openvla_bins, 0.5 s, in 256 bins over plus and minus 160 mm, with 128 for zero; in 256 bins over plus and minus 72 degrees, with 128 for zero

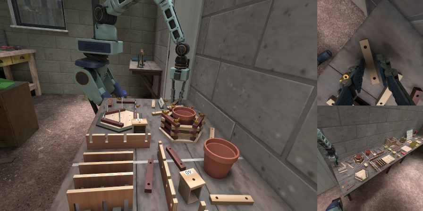R 106 -36 922, -7 92 38, 91 22 -36, 29. Base. Camera 334, 8 -92 -38

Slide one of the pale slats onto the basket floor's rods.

128 128 128 128 128 128 16 128 128 128
